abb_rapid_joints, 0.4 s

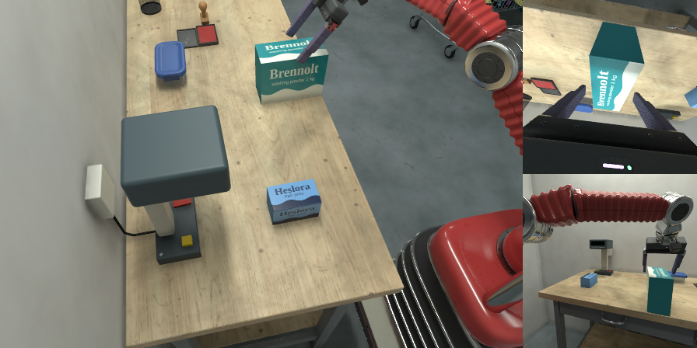R joints -25 49 39 32 77 -68, 682 465 172, 0 57 -82, -100 0 0, 113. Camera -203 751 837, 56 -12 -82, -20 -98 0
MoveAbsJ [-25.0,49.4,39.5,32.3,76.8,-68.5], vmax, fine, tool0;
g_MoveTo 113.4;

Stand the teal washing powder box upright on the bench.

MoveAbsJ [-26.7,51.2,43.6,32.8,71.0,-70.4], vmax, fine, tool0;
g_MoveTo 97.3;
